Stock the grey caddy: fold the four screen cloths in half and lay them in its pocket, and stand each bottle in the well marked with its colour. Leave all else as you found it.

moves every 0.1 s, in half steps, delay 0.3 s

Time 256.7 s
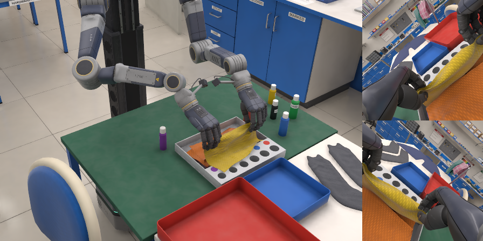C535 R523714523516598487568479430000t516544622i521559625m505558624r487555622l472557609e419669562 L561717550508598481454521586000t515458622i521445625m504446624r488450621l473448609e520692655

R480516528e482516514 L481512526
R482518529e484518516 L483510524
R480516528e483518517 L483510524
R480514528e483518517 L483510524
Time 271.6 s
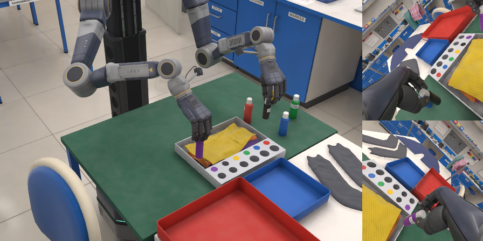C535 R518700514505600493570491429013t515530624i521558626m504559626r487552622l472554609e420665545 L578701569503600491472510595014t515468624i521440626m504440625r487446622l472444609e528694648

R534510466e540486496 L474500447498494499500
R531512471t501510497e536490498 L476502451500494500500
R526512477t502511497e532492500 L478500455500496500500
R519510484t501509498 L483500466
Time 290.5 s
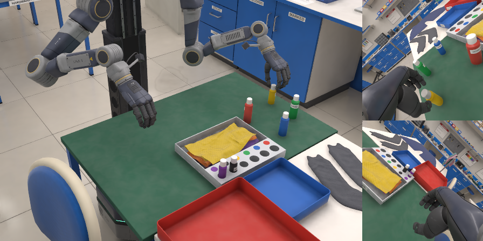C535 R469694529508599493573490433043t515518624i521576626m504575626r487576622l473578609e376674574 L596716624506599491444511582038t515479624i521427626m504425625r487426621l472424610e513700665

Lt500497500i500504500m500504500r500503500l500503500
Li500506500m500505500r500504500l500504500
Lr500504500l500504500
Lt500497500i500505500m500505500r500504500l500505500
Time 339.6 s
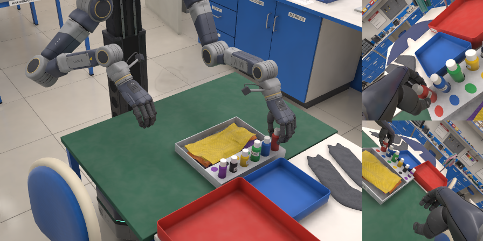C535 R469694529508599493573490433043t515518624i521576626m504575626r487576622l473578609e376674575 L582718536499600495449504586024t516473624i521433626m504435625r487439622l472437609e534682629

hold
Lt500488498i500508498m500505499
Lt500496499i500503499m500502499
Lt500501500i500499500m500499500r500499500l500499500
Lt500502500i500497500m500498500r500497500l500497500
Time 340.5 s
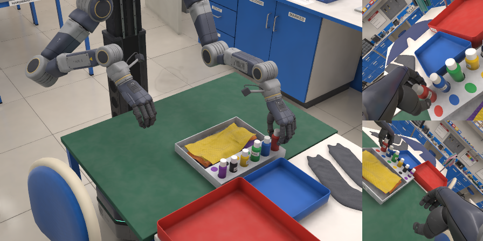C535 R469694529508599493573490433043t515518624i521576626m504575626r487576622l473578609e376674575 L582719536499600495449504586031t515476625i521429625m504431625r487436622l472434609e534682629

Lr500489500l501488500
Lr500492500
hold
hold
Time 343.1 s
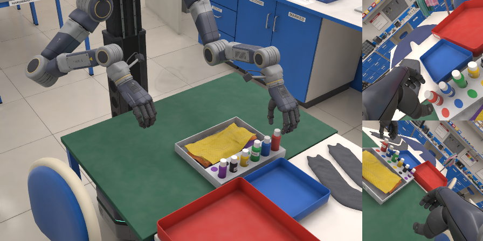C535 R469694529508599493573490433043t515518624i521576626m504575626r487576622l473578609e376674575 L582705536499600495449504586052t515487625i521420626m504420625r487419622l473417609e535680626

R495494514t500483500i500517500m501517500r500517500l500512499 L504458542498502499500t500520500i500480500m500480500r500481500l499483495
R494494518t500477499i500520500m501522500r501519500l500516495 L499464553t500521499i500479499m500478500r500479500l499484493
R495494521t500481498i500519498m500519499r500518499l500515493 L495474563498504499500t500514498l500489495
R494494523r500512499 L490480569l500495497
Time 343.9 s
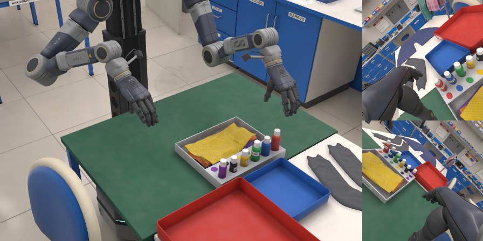C535 R467693535508599493573489433096t515489623i521604625m504605625r487606621l472604603e374674578 L581693554501600493451506587096t515512623i522395624m504394626r487394622l472396602e534687636

R492494521 L480492569r500499500
R492494521 L478494568500502500500
R493494520 L478494568
R493494520 L477494567500504500500
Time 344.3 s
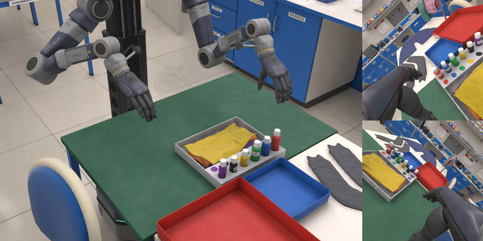C535 R466691539508599493573489433096t515488623i521604625m504606625r487607621l472605602e373675581 L577690570502600492454508588096t515512623i522395624m504394626r487394622l472396602e529692644

R493494520 L478496565
R493494520 L477496567501502498500
R494494518 L477496567
R494496518 L475496566500502500500
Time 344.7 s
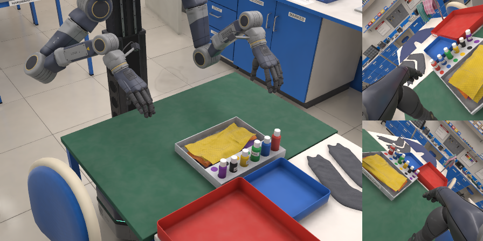C535 R464690543508599493573489433096t515488623i521604625m504606625r487607621l472605602e372675583 L572689584503600491455509589096t515512623i522395624m504394626r487393622l472396602e524696652

R493496517 L474496567
R493494517 L472496566498502499500
R493494517 L473498565
R494496515 L475498559500502500500
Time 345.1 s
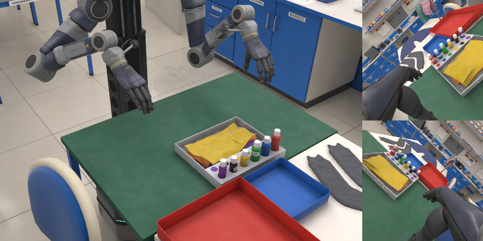C535 R463689547508599493573489433096t515488623i521604625m504606625r487607621l472605602e371675586 L567688599504600491457510590096t515512623i522395624m504394626r487393622l472396602e518699660

R495498514 L476498551
R496498509 L482500539500502500500
R498498506 L487500528
R499498504 L492500514
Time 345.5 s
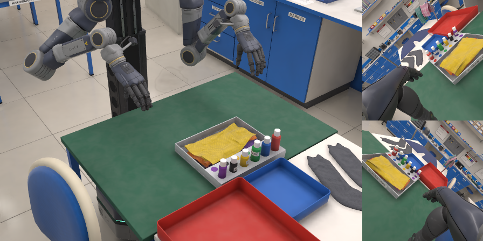C535 R461688550508599493573489433096t515488623i521604625m504606625r487607621l472605602e370674588 L561688612504599490458511590096t515512623i522395624m504394626r487393622l472396602e510700667

hold
hold
hold
hold
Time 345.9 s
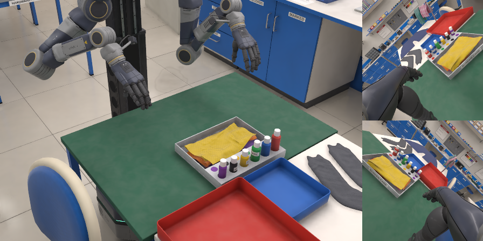C535 R461688551508599493573490433096t515488623i521604625m504606625r487607621l472605602e369674588 L559688617504599490458511590096t515512623i522395624m504394626r487393622l472396602e508700668

hold
hold
hold
hold
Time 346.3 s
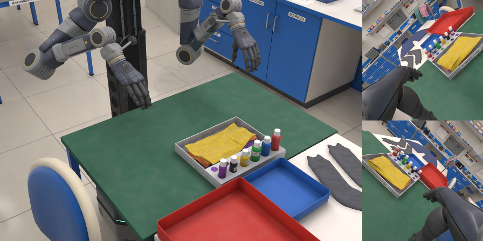C535 R461688551508599493573490433096t515488623i521604625m504606625r487607621l472605602e369674588 L559688616504599490458511590096t515512623i522395624m504394626r487393622l472396602e508700668

hold
hold
hold
hold
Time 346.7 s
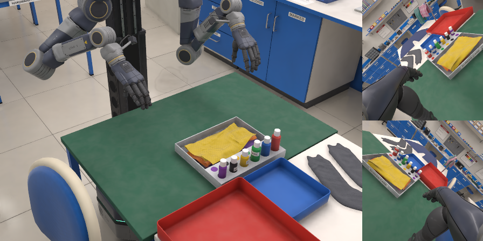C535 R461688551508599493573490433096t515488623i521604625m504606625r487607621l472605602e369674588 L559688616504599490458511590096t515512623i522395624m504394626r487393622l472396602e508700668

hold
hold
hold
hold
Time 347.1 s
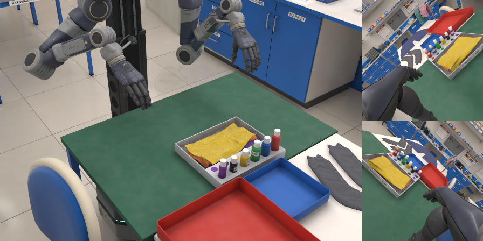C535 R461688551508599493573490433096t515488623i521604625m504606625r487607621l472605602e369674588 L559688616504599490458511590096t515512623i522395624m504394626r487393622l472396602e508700668

done
